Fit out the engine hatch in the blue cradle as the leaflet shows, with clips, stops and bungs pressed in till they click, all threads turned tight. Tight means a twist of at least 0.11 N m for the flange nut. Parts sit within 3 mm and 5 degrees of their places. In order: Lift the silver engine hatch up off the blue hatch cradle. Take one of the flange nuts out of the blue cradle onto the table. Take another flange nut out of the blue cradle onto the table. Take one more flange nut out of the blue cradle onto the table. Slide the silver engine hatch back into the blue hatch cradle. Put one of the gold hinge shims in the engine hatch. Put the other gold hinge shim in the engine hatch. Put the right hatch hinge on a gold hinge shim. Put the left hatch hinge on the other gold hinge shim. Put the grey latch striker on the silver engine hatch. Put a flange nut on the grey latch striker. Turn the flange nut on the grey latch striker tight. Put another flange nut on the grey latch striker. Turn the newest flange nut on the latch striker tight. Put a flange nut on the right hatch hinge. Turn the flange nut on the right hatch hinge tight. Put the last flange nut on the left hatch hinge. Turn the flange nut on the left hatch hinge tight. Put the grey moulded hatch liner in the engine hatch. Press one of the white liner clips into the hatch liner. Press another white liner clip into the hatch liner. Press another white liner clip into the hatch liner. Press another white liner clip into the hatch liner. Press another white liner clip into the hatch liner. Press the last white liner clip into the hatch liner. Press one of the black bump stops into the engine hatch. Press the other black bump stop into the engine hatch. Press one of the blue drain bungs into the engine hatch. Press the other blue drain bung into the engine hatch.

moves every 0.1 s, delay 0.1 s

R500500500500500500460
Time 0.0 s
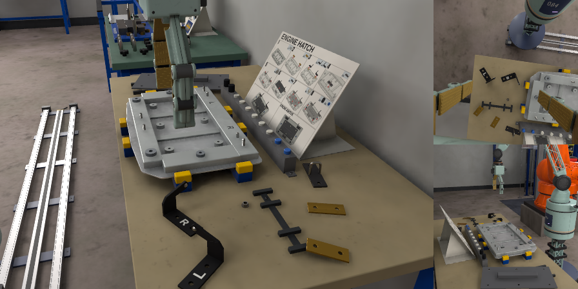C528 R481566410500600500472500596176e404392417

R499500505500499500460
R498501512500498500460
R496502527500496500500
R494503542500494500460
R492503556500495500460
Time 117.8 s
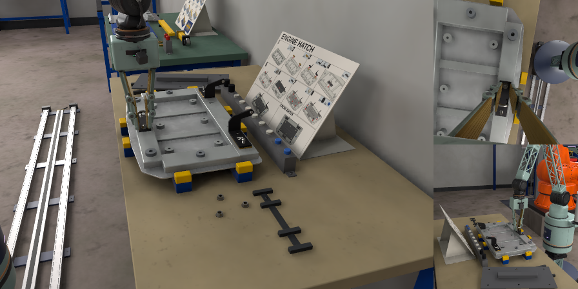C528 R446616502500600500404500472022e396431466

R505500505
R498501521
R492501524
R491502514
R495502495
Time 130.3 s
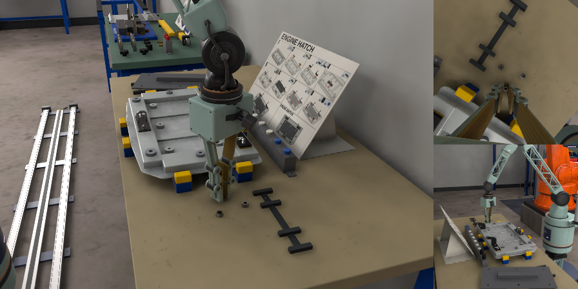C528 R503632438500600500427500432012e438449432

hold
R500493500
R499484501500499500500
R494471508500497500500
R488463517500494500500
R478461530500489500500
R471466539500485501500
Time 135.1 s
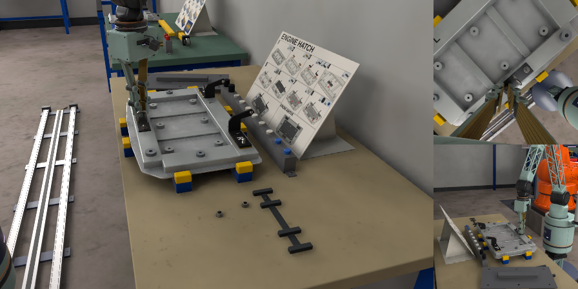C528 R441615522500600500440500420012e393433476

R500501501500540500500
R500501501500537500500
R500501501501524500500
hold
hold
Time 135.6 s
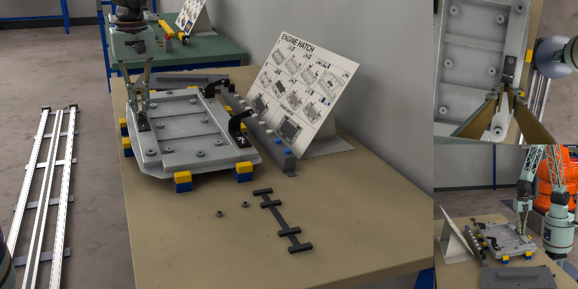C528 R441615522500600500404500471012e393433476

hold
R500501501500500500510
hold
hold
hold
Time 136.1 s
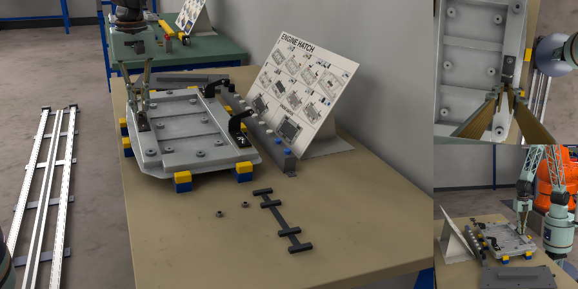C528 R441615522500600500404500472015e393433476

hold
hold
R499501503
R497502509
R496502511
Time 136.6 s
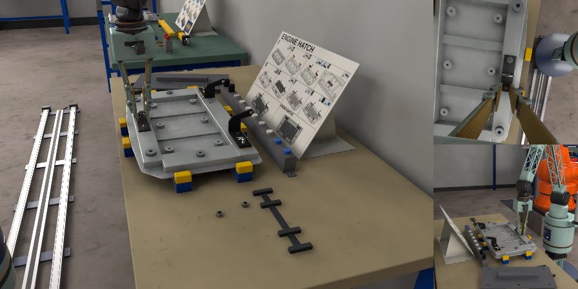C528 R441616523500600500404500472022e393433478

R496501506
R499500493
R504500479
R508500477
R509500487
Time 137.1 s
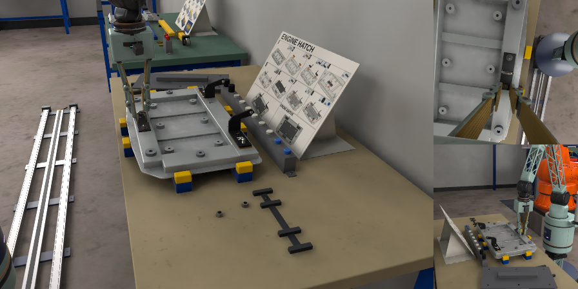C528 R440616522500600500404500471023e393433477

R505500505
R498500521
R493500524
R492500514
R496500495
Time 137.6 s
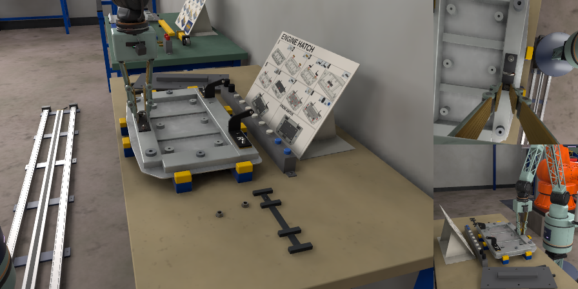C528 R440616525500600499404500471022e393434479

R502500479
R507500477
R509500486
R505500505
R498500521
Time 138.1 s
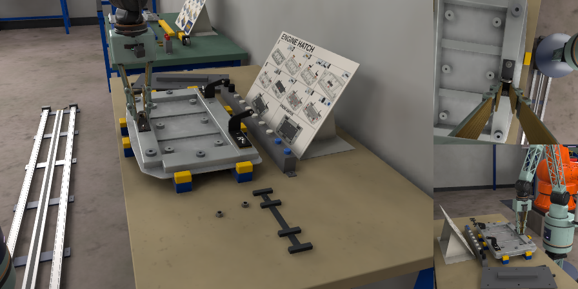C528 R442616519500600501404500472022e394433475

R493500524
R492500514
R496500496
R502500479
R507500477
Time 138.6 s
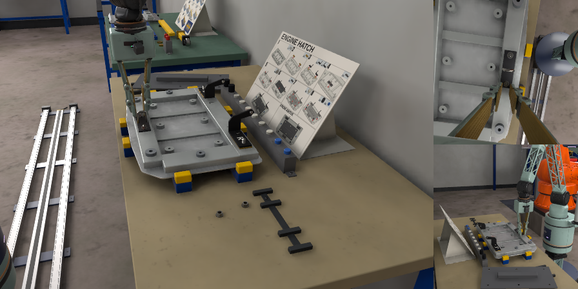C528 R440616524500600499404500472022e392434479

R509500487
R505500506
R498501521
R493500524
R492500514
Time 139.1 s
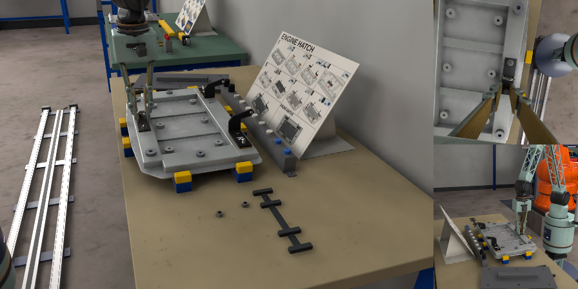C528 R441616523500600500404500472022e393434478

R495500496
R502500479
R508500477
R509500487
R505500505
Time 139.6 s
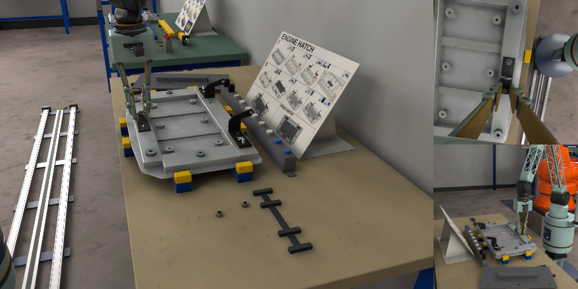C528 R441616519500600501404501471022e393433475

R498500521
R493500524
R492500515
R495500496
R502500479
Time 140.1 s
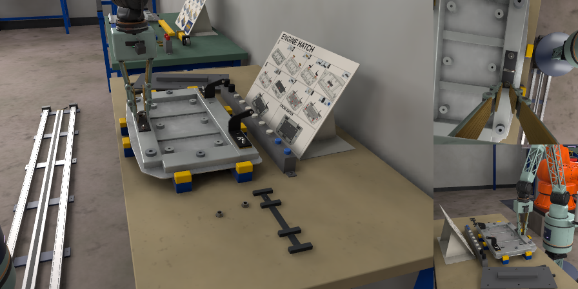C528 R440616525500600499404500472022e393434479

R507500477
R509499487
R505500506
R498501521
R493501524
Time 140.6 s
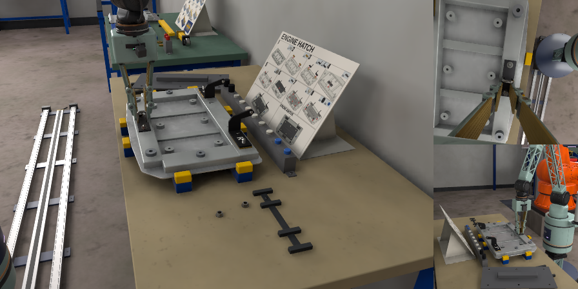C528 R442616519500600501404500472022e394433475

R491502514
R495502496
R502500479
R508499476
R509499487
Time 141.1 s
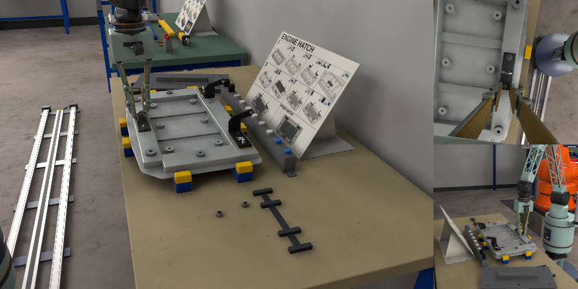C528 R440616522500600500404500471023e393433477

R505500506
R498501521
R493501524
R491502514
R495502496
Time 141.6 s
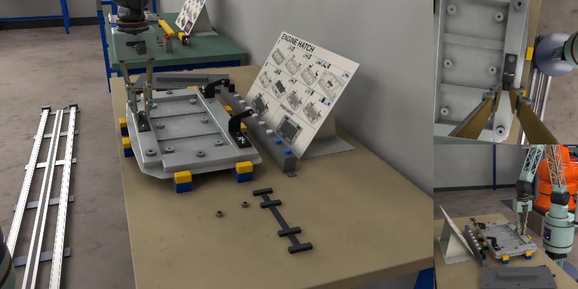C528 R440616525500600499404500471022e393434479

R502500479
R507499476
R509500487
R505500505
R498501521
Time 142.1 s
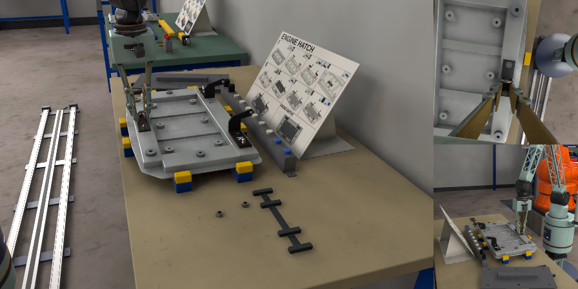C528 R442616518500600501404501471022e394433474

R493501524
R491502513
R495502496
R502501479
R507500477
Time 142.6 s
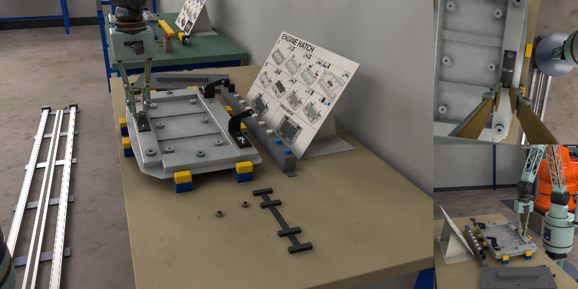C528 R440616524500600499404500472022e393434479

R509499487
R505501505
R498501521
R494501523
R495502512
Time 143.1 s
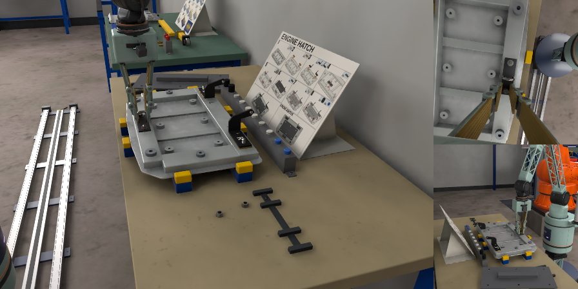C528 R442616522500600501404500472023e394433477

R498502497
R501500491
R502500490
hold
hold
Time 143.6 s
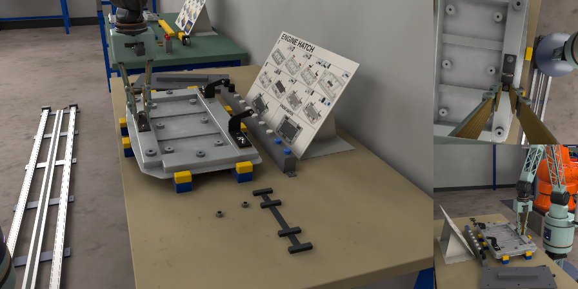C528 R441617522500600500404500472022e394433477

hold
R498499507
R496499513
R495499510
R496500500
